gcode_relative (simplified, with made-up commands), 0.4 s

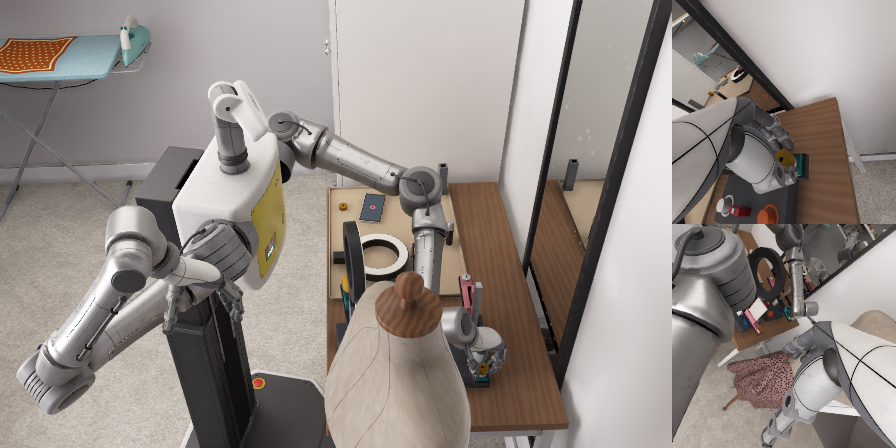R 130 -428 570, -3 -22 -97, 76 63 -17, 104, tips 9 -10 133, 25 112 135, 7 113 135, -11 113 131. L 659 -121 155, -3 0 -100, -76 -65 2, 25, tips 15 -31 134, 26 -68 135, 7 -77 135, -10 -44 71. Base. Camera 588 -1190 1515, -19 73 -65, 98 22 -4

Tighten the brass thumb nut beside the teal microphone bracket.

T1 G91 G1 X0.1 Y0.3 Z0.1
T2 G91 G1 X-0.8 Y0.5 Z0.1 A-0.9 B-0.7 C-43.6 S25.9
T2 M100 (thumb) -0.3 0.9 0.0
T2 M100 (index) 0.0 4.7 0.1
